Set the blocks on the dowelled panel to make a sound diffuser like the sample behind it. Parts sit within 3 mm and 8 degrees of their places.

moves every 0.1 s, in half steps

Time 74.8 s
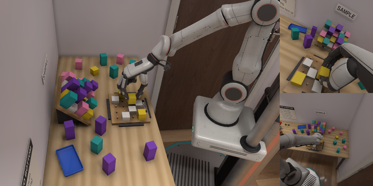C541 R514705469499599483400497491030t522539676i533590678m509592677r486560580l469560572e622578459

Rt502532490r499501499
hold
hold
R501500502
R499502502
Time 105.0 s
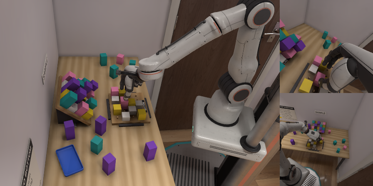C541 R506699471482598501488497599046t521532677i534600678m509600678r486558590l469556580e609579453

R496478580499510504500r500500503l501500502
R493490599501514504500r500500503l501500502
R492498605501514504500r500500502l500500503
R491504608502516506500
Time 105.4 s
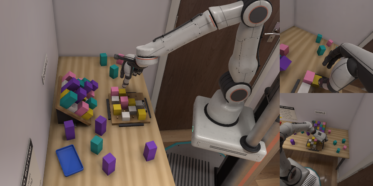C541 R504697492480598502498498600046t521532677i533600678m509600678r486557594l469556584e609579457

R493506607502516506500
R492504605503516505500l501500501
R492504605503516505500
R492504605503516505500
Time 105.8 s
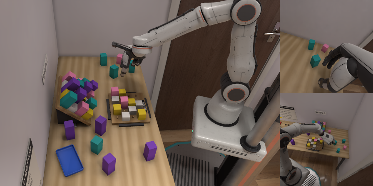C541 R502699516477597504510498600046t521532677i533600678m509600678r486557594l470556585e603581461

R492506605503516505500
R492504605503514505500
R492504603503514505500
R492504603503516505500
